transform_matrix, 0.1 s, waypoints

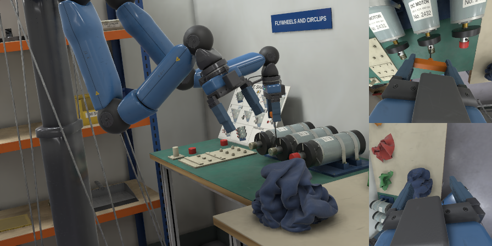R 506 -306 330, 43 -9 -90, -65 -72 -24, 94. L 572 337 208, 1 0 -100, 21 -98 0, 75. Camera 595 -1547 562, -19 97 -18, 98 17 -11
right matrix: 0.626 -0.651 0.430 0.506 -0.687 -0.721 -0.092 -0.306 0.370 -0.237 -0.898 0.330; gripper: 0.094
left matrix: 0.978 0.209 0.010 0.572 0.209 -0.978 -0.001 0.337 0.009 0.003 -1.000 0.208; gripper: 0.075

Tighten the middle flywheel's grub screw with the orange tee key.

right matrix: 0.628 -0.653 0.425 0.506 -0.688 -0.720 -0.090 -0.306 0.364 -0.236 -0.901 0.330
left matrix: 0.765 0.645 0.008 0.572 0.645 -0.765 0.005 0.337 0.009 0.002 -1.000 0.209; gripper: 0.065
